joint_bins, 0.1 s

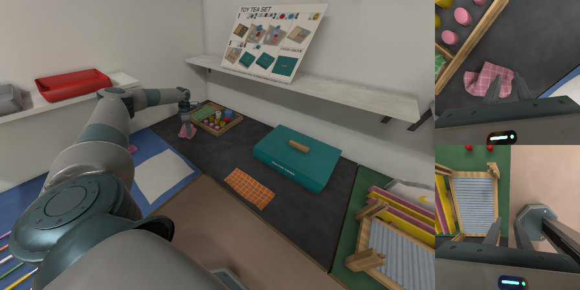R joints 112 79 -99 135 -77 95 -22, 393 -389 982, 0 3 -100, -98 21 1, 36. L joints 87 66 -104 64 -84 73 -45, 605 667 798, 2 0 -100, -68 -73 -2, 36. Torso joints 646. Base. Head 38 42. Camera 120 52 1378, 58 46 -67, 62 -79 0

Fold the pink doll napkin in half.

128 128 128 128 128 128 128 71 127 128 128 127 128 127 128 72 128 128 128 128 128 128
